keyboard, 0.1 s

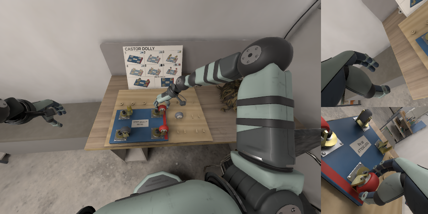R 10 507 392, 0 100 1, -100 0 0, 43, tips 13 11 104, 20 66 105, 5 66 105, -8 36 47. L -375 342 214, 0 100 0, 39 0 -92, 45, tips 12 -10 105, 19 -68 105, 5 -68 106, -8 -34 55. Base. Camera 593, 0 79 61, 100 0 0

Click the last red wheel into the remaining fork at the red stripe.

R> r4 w1 q1 x15
